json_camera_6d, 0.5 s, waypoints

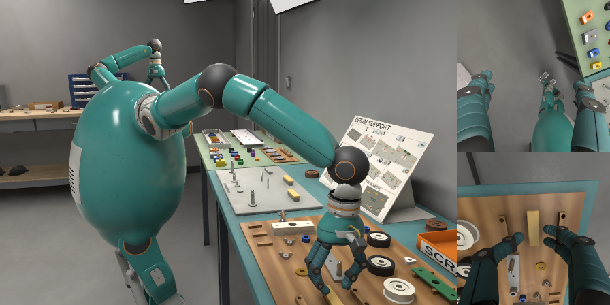R 205 252 694, -3 97 23, -98 1 -18, 31, tips 0 -25 145, 12 23 146, -12 24 147. L -359 -288 1799, 1 97 26, 94 8 -33, 126, tips 0 75 145, 12 -74 147, -12 -74 147. Base. Camera 469, -2 -97 -24
{"right": {"position": [0.205, 0.252, 0.694], "rotation": [0.174, 0.230, -0.957, -0.984, 0.006, -0.177], "gripper": 0.031, "thumb": [0.000, -0.025, 0.145], "index": [0.012, 0.023, 0.146], "middle": [-0.012, 0.024, 0.147]}, "left": {"position": [-0.359, -0.288, 1.799], "rotation": [0.338, -0.243, 0.909, 0.941, 0.078, -0.329], "gripper": 0.126, "thumb": [0.000, 0.075, 0.145], "index": [0.012, -0.074, 0.147], "middle": [-0.012, -0.074, 0.147]}, "base": [0.000, 0.000, 0.000]}

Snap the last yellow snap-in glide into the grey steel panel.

{"right": {"position": [0.205, 0.280, 0.702], "rotation": [0.182, 0.222, -0.958, -0.983, 0.006, -0.186], "gripper": 0.031, "thumb": [0.000, -0.025, 0.145], "index": [0.012, 0.024, 0.146], "middle": [-0.012, 0.023, 0.147]}, "left": {"position": [-0.359, -0.288, 1.799], "rotation": [0.338, -0.243, 0.909, 0.941, 0.079, -0.329], "gripper": 0.126, "thumb": [0.000, 0.075, 0.145], "index": [0.012, -0.074, 0.147], "middle": [-0.012, -0.074, 0.147]}, "base": [0.000, 0.000, 0.000]}
